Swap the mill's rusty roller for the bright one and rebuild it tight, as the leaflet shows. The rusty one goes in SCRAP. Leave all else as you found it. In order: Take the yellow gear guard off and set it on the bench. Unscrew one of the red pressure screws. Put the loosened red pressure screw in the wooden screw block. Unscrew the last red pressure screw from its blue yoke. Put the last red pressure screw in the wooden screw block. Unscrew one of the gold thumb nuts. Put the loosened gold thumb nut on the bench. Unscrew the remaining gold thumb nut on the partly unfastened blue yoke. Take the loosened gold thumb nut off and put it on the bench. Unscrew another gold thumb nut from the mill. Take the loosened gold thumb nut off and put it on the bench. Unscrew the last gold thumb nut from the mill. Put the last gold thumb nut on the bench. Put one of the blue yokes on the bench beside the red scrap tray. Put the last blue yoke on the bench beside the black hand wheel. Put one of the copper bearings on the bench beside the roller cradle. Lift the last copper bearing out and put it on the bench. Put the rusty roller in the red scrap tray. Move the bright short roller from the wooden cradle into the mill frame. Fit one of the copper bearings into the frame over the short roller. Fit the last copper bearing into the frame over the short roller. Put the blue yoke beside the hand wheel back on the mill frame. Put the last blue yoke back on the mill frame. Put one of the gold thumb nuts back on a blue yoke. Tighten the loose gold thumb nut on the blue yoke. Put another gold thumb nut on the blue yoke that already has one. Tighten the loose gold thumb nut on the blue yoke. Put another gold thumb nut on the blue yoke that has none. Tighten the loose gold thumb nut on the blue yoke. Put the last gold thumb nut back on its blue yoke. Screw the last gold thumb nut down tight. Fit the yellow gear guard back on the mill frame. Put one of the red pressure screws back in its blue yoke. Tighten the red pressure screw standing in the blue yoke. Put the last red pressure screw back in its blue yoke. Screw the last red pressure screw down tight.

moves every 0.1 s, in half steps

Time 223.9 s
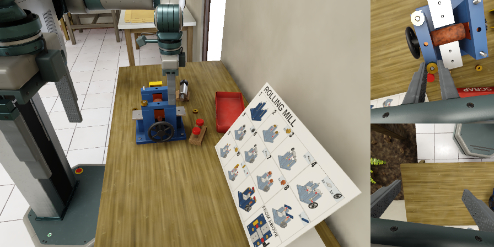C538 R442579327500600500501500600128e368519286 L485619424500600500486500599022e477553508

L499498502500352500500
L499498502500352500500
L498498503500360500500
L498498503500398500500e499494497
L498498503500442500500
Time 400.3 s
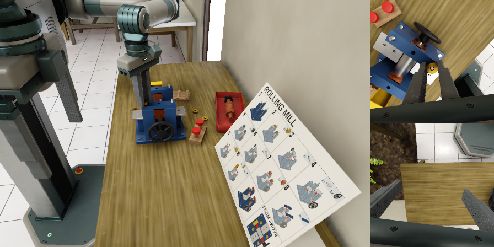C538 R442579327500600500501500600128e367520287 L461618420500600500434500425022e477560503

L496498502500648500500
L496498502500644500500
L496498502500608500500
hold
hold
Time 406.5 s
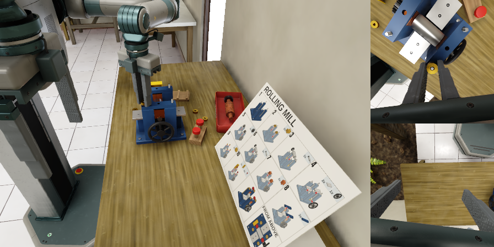C538 R442579327500600500501500600128e367519287 L461618420500600500577500437022e477560503

L497498501500648500500
L497498501500648500500
L497498501500648500500
L497498501500648500500
L497498501500648500500
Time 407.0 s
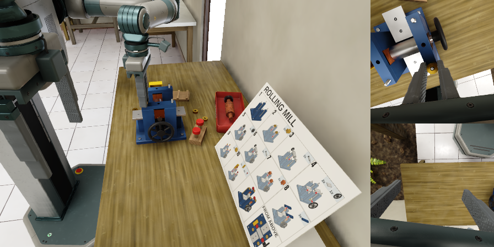C538 R442579327500600500501500600128e367519287 L461619420500600500484500401022e477561503

L497498501500648500500
L496498502500648500500
L496498502500648500500
L496498502500642500500
L496498502500602500500
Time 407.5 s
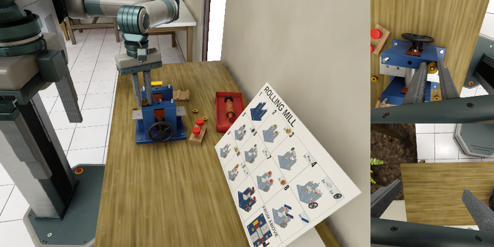C538 R442579327500600500501500600128e367519287 L461619420500600500407500464022e477561503

L496498502500558500500
hold
hold
hold
hold
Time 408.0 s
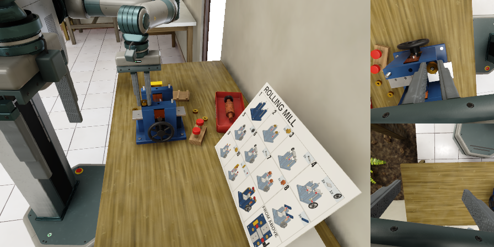C538 R442579327500600500501500600128e367519287 L461619420500600500401500488022e477561503

L498498503500454500510
L498498503500408500509
L499498502500370500500
L499498502500356500500
L499498502500354500500
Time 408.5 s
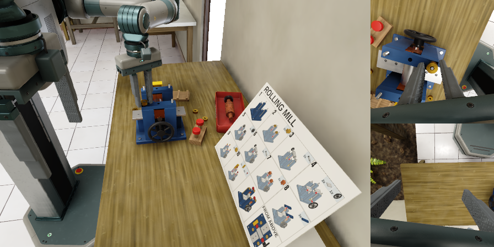C538 R441579327500600500501500600128e367519287 L461618420500600500424500435031e477561503

L497498501500354500500
L497498501500354500500
L496498502500354500500
L498498503500354500500
L498498503500354500500
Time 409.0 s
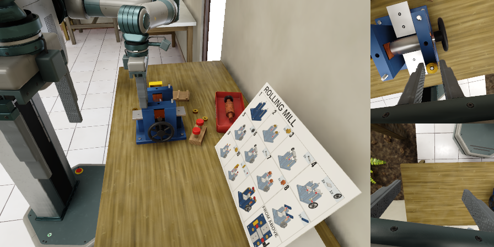C538 R442579327500600500501500600128e367519287 L461618420500600500517500401031e476562503

L499498502500354500500e500500500
L499498502501354498500
L499498502501356498500
L496500502500356500500
L496500502500354500500
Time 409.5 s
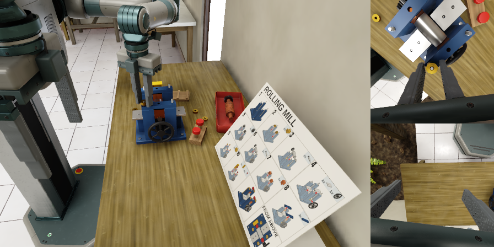C538 R442579327500600500501500600128e367519287 L461619420500600500593500463031e476562503

L498498503500354500500
L499498502500354500500
L499498502500354500500e500496496
L497498501500354500500
L496498502500354500500
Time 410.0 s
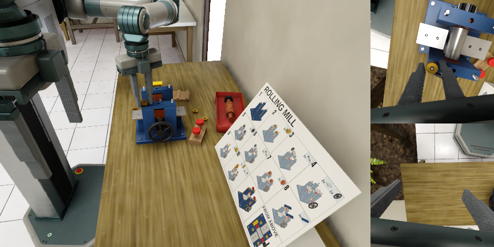C538 R442579327500600500501500600128e367519287 L461619420500600500585500552031e476563502

L496496502500354500500
L498498503500354500500
L499498502500354500500
L499498502500356500500e501486503
L497498501500356500500e501470505
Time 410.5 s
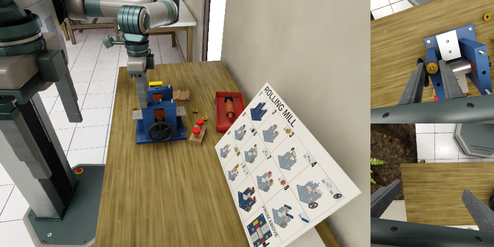C538 R442579327500600500501500600128e367519287 L461619420500600500489499599031e476563502

L497498501500360500500
L496500502500384500500
L498498503500414500500
L498498503498450499500
hold
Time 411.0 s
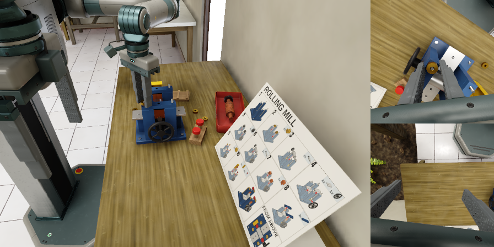C538 R442579327500600500501500600128e367519287 L461619420499600500423499564031e477559503

hold
L499498502500498500487
hold
hold
hold
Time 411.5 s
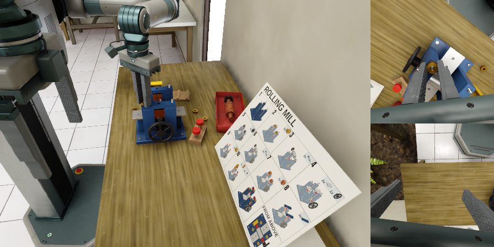C538 R442579327500600500501500600128e367519287 L461619420500600500421500561022e477559503

L497498501500508500500
L497498501500548500494
L499498502500592500500
L499498502500628500500
L499498502500642500500
